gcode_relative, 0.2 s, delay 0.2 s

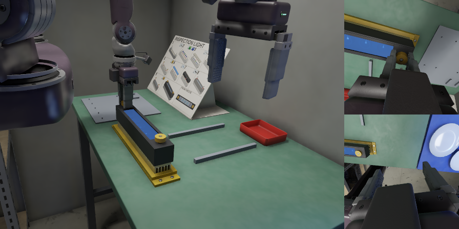R 381 -322 291, 0 1 -100, 30 -95 -1, 94. L 330 136 100, 0 0 -100, -10 99 0, 26. Base. Camera 85 -641 405, 44 81 -39, 89 -46 5

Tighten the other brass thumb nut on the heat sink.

T2 G91 G1 X0.0 Y0.0 Z0.0 A0.0 B0.0 C-0.1 S41.5
